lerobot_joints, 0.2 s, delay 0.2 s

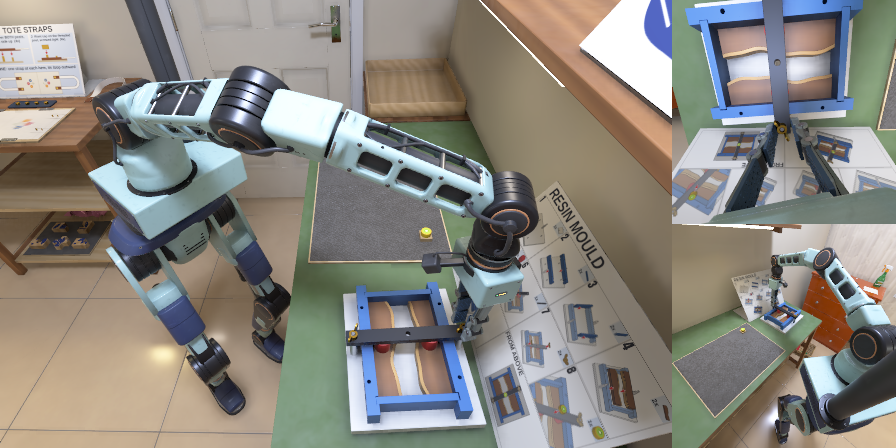R joints -2 70 33 46 -34 70 -27, 692 168 109, 1 0 -100, -81 59 -1, 26. Torso joints 406. Base. Camera 765 -234 709, -49 52 -70, 76 65 -4
{"j1.pos": -2.0, "j2.pos": 70.0, "j3.pos": 33.3, "j4.pos": 46.1, "j5.pos": -33.5, "j6.pos": 70.2, "j7.pos": -26.8, "grip.pos": 19, "t1.pos": 406.2, "forward.pos": 0.0, "left.pos": 0.0, "turn_left.pos": 0.0}

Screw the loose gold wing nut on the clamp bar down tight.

{"j1.pos": -2.1, "j2.pos": 70.3, "j3.pos": 33.9, "j4.pos": 45.7, "j5.pos": -34.3, "j6.pos": 70.8, "j7.pos": -32.4, "grip.pos": 6, "t1.pos": 406.2, "forward.pos": 0.0, "left.pos": 0.0, "turn_left.pos": 0.0}
